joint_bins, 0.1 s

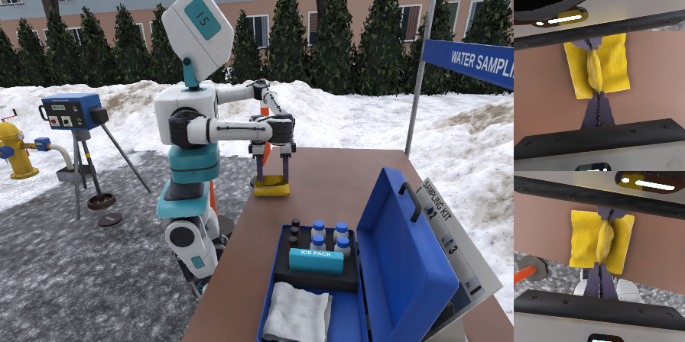R joints 86 7 -100 109 -97 82 -68, 311 36 67, 0 0 -100, -16 -99 0, 4. L joints 95 14 -108 95 94 -73 -109, 426 17 69, 0 0 -100, 16 99 0, 3. Torso joints 391. Base. Camera 219 -1205 667, 6 91 -42, 100 -8 -5

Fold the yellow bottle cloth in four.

126 123 127 122 127 127 127 8 128 131 125 129 127 131 126 7 126 128 128 128
